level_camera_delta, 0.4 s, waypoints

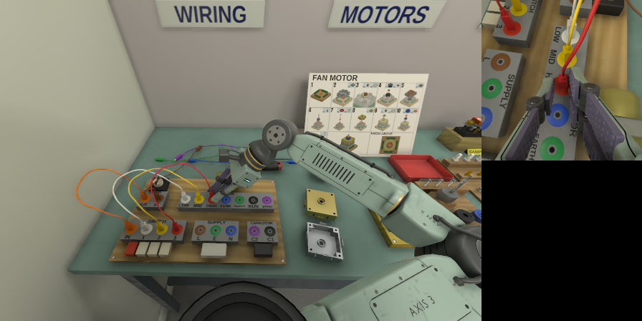R -68 440 330, -65 76 -9, -14 0 99, 17. Base. Camera 504, 0 69 73, 100 0 0

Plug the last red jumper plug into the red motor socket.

R531439522504488486502 B500500500
